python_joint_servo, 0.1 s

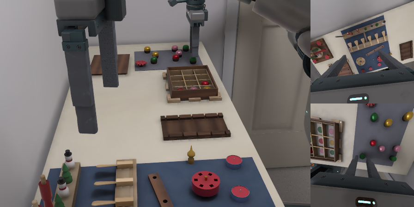R joints 140 72 -123 116 109 -98 31, 462 -444 46, 0 0 -100, 18 -98 0, 33. L joints 151 36 -138 63 132 -108 13, 583 431 303, 0 0 -100, 0 -100 0, 128. Torso joints 390. Base. Camera 438 910 563, 11 -87 -48, -99 -12 -3
right.servo_j([2.436, 1.252, -2.138, 2.017, 1.905, -1.702, 0.534])
right.gripper.move(0.033)
left.servo_j([2.627, 0.635, -2.408, 1.094, 2.297, -1.879, 0.219])
left.gripper.move(0.128)
torso.move(0.390)
base.move(0.000, 0.000, 0.000)

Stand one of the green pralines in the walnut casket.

right.servo_j([2.418, 1.253, -2.144, 2.020, 1.892, -1.684, 0.534])
right.gripper.move(0.027)
